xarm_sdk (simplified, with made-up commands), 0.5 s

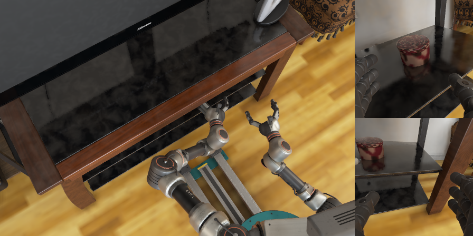R 663 8 374, 95 16 -28, 22 -96 20, 106, tips 0 -63 145, 23 61 147, 0 61 147, -23 61 146. L 737 227 375, 96 -1 -28, -7 -98 -19, 106, tips 0 63 145, 23 -61 147, 0 -61 147, -23 -61 146. Base. Camera 49 437 1891, 37 -2 -93, -6 -100 0
right.set_servo_cartesian([663.2, 8.4, 374.3, 144.4, -70.2, 46.9])
right.set_gripper_position(715)
right.move_thumb(0.0, -62.9, 144.7)
right.move_index(23.0, 61.0, 146.5)
right.move_middle(0.0, 61.0, 146.5)
right.move_ring(-23.0, 60.9, 146.3)
left.set_servo_cartesian([737.3, 226.9, 375.2, -144.9, -70.2, -37.5])
left.set_gripper_position(716)
left.move_thumb(0.0, 62.8, 144.7)
left.move_index(23.0, -61.0, 146.5)
left.move_middle(0.0, -61.0, 146.5)
left.move_ring(-23.0, -60.6, 146.4)
base.move(0.0, 0.0, 0.0)

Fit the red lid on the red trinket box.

right.set_servo_cartesian([663.2, 8.4, 374.2, 144.4, -70.1, 46.9])
right.set_gripper_position(719)
right.move_thumb(0.0, -63.7, 144.7)
right.move_index(23.0, 61.3, 146.5)
right.move_middle(0.0, 61.3, 146.5)
right.move_ring(-23.0, 60.6, 146.4)
left.set_servo_cartesian([733.9, 226.8, 375.0, -144.8, -70.2, -37.6])
left.set_gripper_position(720)
left.move_thumb(0.0, 63.4, 145.4)
left.move_index(23.0, -61.4, 146.5)
left.move_middle(0.0, -61.4, 146.5)
left.move_ring(-23.0, -60.7, 146.4)
base.move(0.1, 0.0, 0.0)
